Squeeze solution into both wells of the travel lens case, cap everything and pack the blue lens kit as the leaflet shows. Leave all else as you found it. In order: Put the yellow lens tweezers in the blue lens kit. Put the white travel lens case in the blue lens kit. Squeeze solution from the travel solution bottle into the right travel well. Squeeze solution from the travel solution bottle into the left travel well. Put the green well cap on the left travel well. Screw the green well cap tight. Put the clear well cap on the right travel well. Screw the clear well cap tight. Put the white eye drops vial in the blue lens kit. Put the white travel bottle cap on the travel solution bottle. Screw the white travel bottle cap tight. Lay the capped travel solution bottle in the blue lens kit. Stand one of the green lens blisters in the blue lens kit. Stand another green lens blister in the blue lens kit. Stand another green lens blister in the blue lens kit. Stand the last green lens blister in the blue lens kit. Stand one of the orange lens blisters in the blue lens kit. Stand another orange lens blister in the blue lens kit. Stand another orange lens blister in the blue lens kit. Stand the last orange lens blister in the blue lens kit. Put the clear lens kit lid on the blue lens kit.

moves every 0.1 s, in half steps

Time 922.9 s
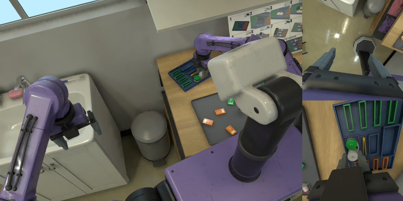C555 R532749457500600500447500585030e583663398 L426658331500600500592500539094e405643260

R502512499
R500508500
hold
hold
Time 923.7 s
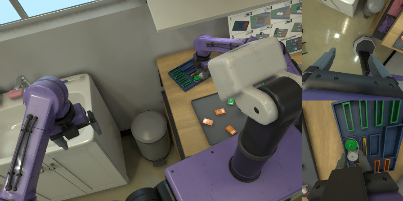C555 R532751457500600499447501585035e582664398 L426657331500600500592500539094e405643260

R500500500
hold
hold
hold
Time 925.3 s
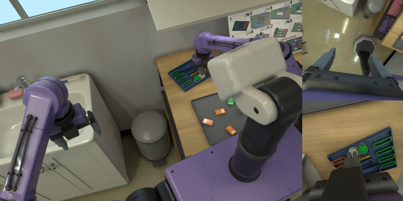C555 R532747457500600499406500466004e586666398 L426658331500600500592500539094e405643260

R500500500501454502500
R500500500500476500500
hold
hold
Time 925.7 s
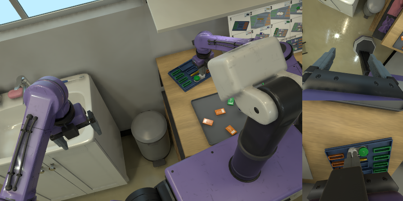C555 R532747457500600500415500447004e586666398 L426657331500600500592500539094e405643260

hold
R501508502
R502514504
R501518502
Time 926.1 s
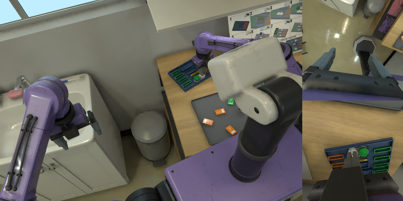C555 R532748457500600500415500448004e586667398 L426657331500600500592500539094e405643260

R501518502500504500500
R500512500500524500500
R500506500500552500500
R500504500500582500500e498498501
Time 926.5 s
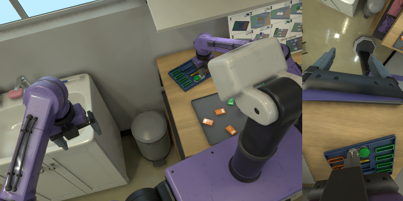C555 R532749457500600500409500459004e585667398 L426657331500600500592500539094e405643260

R500504500500604500500
R500504500500616500500
R500504500499620498500
R501504502499622498500
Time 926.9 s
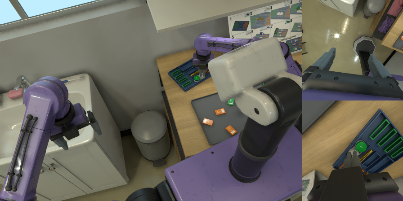C555 R532750457500600500403500525004e584665398 L426657331500600500592500539094e405643261

R501504502500622500500e494494501
R501504502500622500500
R503504501500622500500
R503504501500622500500
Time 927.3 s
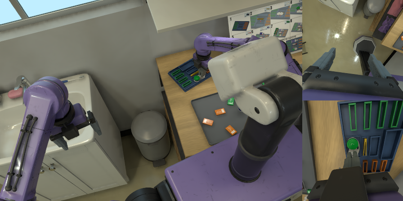C555 R532750457500600500447500585004e583663398 L426657331500600500592500539094e405643260

R503504501499620498500
R501504502499620498500e490492498
R501504502499620498500
R503504501500622500500
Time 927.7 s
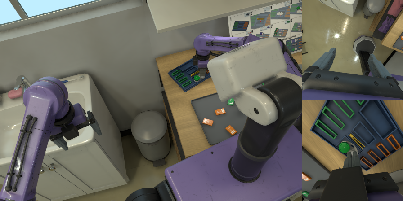C555 R532750457500600500509500600004e581661398 L426658331500600500592500539094e405643260

R503504501500622500500
R503504501500620500500e491488500
R503504501499620498500
R503504501499620498500
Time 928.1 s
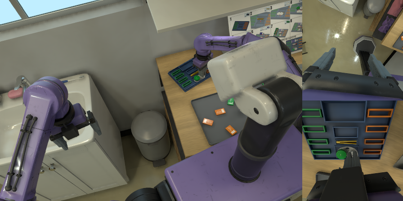C555 R532750457500600500580500560004e579659398 L426657331500600500592500539094e405643260

R502504499499620498500
R502504499500620500500e489492501
R502504499500622500500
R502504499500622500500
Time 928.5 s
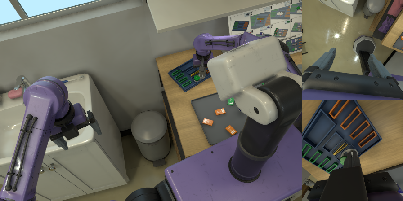C555 R532750458500600500599500489004e577656398 L426658331500600500592500539094e405643260

R502504499499622498500
R502504499499622498500
R502504499500622500500e484492499
R502504499500620500500
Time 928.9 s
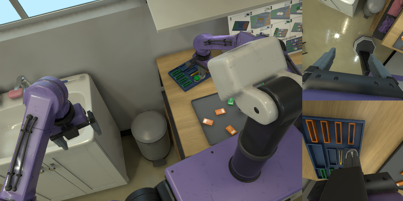C555 R532750457500600500565500424004e573654397 L426658331500600500592500539094e405643260

R502504499500618500500
R501504502500604500500
R501504502500586500500
R501504502500554500500
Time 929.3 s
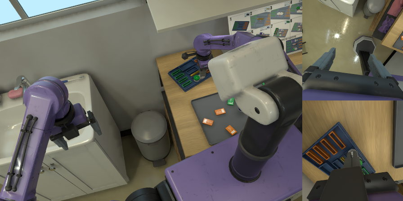C555 R532750457500600500506500400004e570652396 L426657331500600500592500539094e405643260

hold
hold
hold
hold
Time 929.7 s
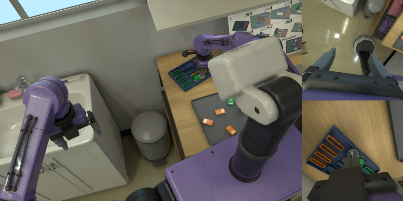C555 R532750457500600500494500400004e570652396 L426657331500600500592500539094e405643260

hold
hold
R500502500
R500484500
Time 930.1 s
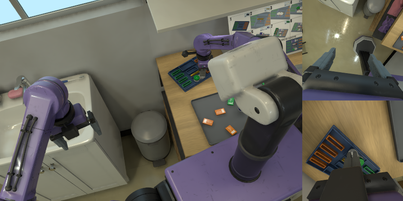C555 R532750457500600500494500400004e570652396 L426657331500600500592500539094e405643260

R499464494500498500508
R502444463502486499500e526422490
R510438424506470499510e544388481
R530446397512448501500e564374472
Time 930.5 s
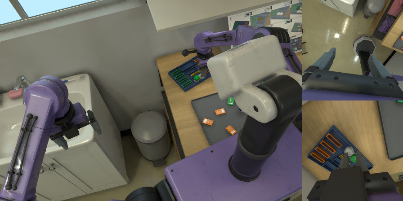C555 R532742452500600502502502400023e574640395 L426658331500600500592500539094e405643260

R556462389515428499511e578384463
R586478401516412497500
R608488420519402493510
R622492435520398491500e604440457
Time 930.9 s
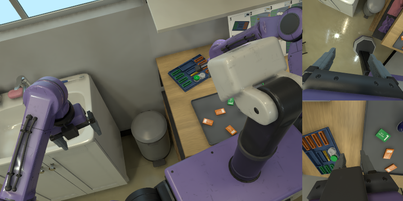C555 R546737435498599513550512414044e589621388 L426658331500600500592500539094e405643260

R627494441521398488511e606452452
R633494454522400485500e606464449
R637494470523402483510e606476447
R640496486524406480500e605488446
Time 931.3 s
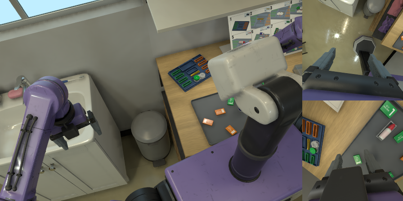C555 R569735426494597525591515462065e608614378 L426657331500600500592500539094e405643260

R638502496525412477508e598500446
R627516501522422476500e584512458
R609528501518434478500e572524470
R573534500512456483500
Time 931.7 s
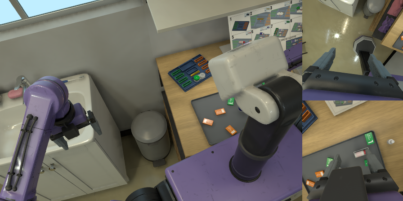C555 R592737426491593534599505513073e624615370 L426657331500600500592500539094e405643260

R538532502506478490500
R514522502
hold
hold
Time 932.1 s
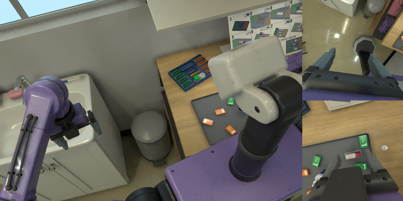C555 R597742426491593536597500522073e629620370 L426657331500600500592500539094e405643260

hold
R499512498500498500500
R498528496
R499542498
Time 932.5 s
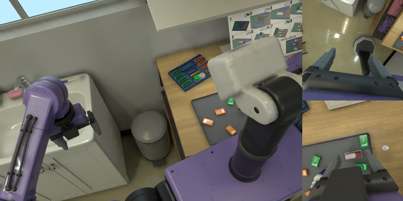C555 R597744426491593536597500523073e631622370 L426658331500600500592500539094e405643260

R500548500502500499500
R498542501
R498530501
R500516500
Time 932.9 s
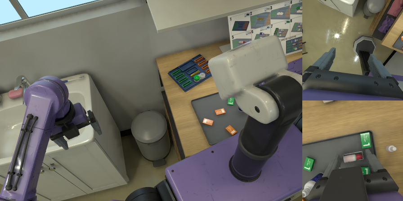C555 R597751426492593537597500523073e636632372 L426657331500600500592500539094e405643260

hold
hold
hold
R500500500500500500497
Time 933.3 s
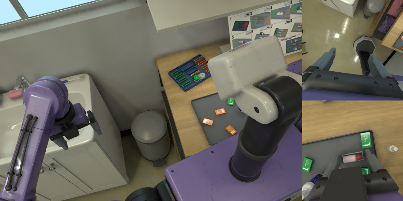C555 R597752426492593537597499523073e637633372 L426658331500600500592500539094e405643260

hold
R500500500500500500497
hold
R500500500500500500497
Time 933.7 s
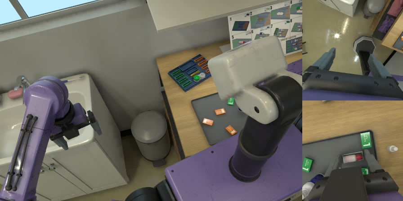C555 R597752426492593537597499523066e637633372 L426658331500600500592500539094e405643260

hold
R500500500500500500497
hold
R500500500500500500497
